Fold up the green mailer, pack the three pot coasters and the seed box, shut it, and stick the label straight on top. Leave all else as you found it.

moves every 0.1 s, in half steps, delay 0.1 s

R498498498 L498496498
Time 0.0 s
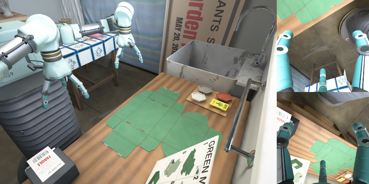C537 R432595372500600500558500581142t500418647i571541647m429541647e397552313 L487597451500600500442500419142t500582647i571459647m429459647e463564512

B500503500
B499509499
L498498500 B498519499
R499498506 B498529498
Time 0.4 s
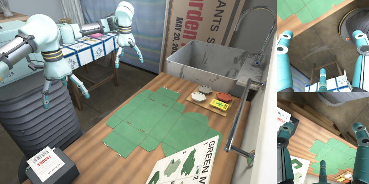C537 R433595372500600500558500581142t500418647i571541647m429541647e398552314 L487597452500600500442500419142t500582647i571459647m429459647e464564513

L500500508 B497539498
B496547497
B496553496
B496558496
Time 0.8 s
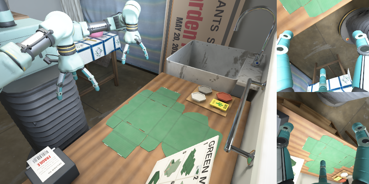C537 R441595387500600500559500581142t500418647i571541647m429541647e405552327 L496597466500600500441500419142t500582647i571459647m429459647e471564525

B495562496
B495565496
B495566495
B495565495
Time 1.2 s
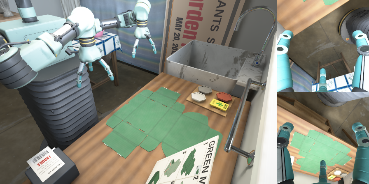C537 R454595407500600500560500580142t500418647i571541647m429541647e416552347 L510597486500600500440500420142t500582647i571459647m429459647e485564544

B495563496
B496559496
B496553497
B496546497
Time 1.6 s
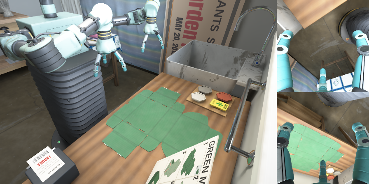C537 R467595428500600500561500579142t500418647i571541647m429541647e429552368 L524597505500600500439500420142t500582647i571459647m429459647e500564564

B497539498
B498530498
B498520498
B499510499
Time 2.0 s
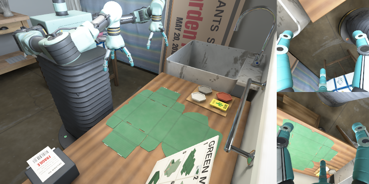C537 R475595440499600500561501579142t500418647i571541647m429541647e437553381 L532597517500600500439500421142t500582647i571459647m429459647e510564577

hold
hold
hold
hold
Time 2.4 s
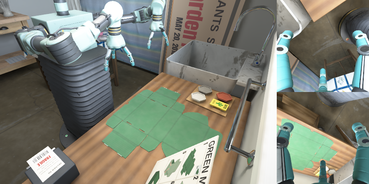C537 R475595440500600500561500579142t500418647i571541647m429541647e438553383 L532597517500600500439500421142t500582647i571459647m429459647e512564579

hold
hold
hold
hold
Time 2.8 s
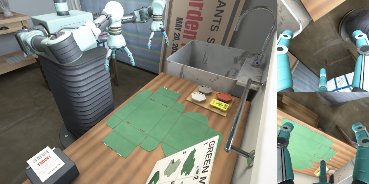C537 R476595441499600500561500579142t500418647i571541647m429541647e438552384 L533597518500600500439500421142t500582647i571459647m429459647e511564579

hold
hold
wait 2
E488499
E461496
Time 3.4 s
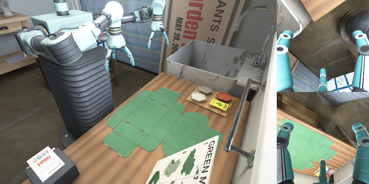C537 R476595440500600500561500579142t500418647i571541647m429541647e438552384 L533597518500600500439500421142t500582647i571459647m429459647e511564579

E427492
E399488
E388487
E397488
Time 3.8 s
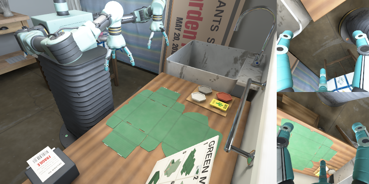C537 R476595440500600500561500579142t500418647i571541647m429541647e438552384 L533597518500600500439500421142t500582647i571459647m429459647e511564579

E426492
hold
hold
hold
